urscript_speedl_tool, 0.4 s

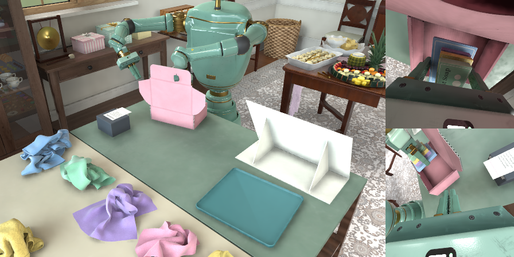R -279 652 1597, 52 74 -43, -76 18 -62, 4. L -54 717 1503, 0 100 1, -91 0 42, 84. Base. Camera 1625, 0 52 86, 100 -1 0

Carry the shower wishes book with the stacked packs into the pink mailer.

speedl(in_tool([0.001, 0.144, 0.078, 0.42, 0.43, -0.79]), a=5) # right
rq_move(238) # right
speedl(in_tool([0.004, 0.000, 0.160, 0.00, 0.00, 0.00]), a=5) # left
rq_move(83) # left
set_base([0.000, 0.000, 0.000])
